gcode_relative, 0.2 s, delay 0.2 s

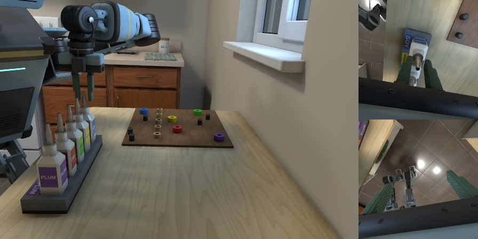R 358 -279 1041, 0 0 -100, 0 -100 0, 110. L 383 147 947, 0 -1 -100, 76 65 -1, 24. Base. Camera 1062 -317 1153, -56 76 -32, 80 60 4

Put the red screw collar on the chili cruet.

T2 G91 G1 X16.8 Y39.1 Z-1.5 A-0.1 B-0.1 C3.8 S24.4
